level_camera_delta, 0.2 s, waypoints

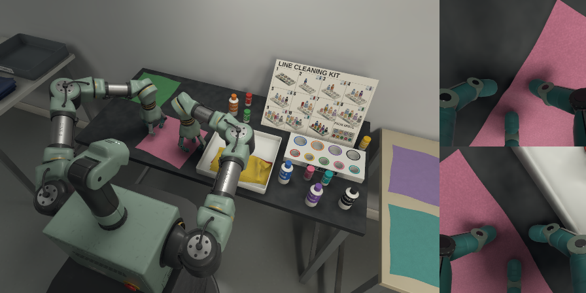R -111 928 793, 9 100 1, 2 0 -100, 45, tips 0 -30 146, 26 15 146, -27 18 147. L -299 929 898, -4 100 8, 86 -1 52, 42, tips 0 30 147, 25 -15 146, -24 -16 146. Base. Camera 946, 0 76 65, 100 0 0

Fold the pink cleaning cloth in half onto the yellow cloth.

R502502503501500499492t500502500i497499500m503495499 L501502502500500500494t500497499i497502499m501502499 B500500500
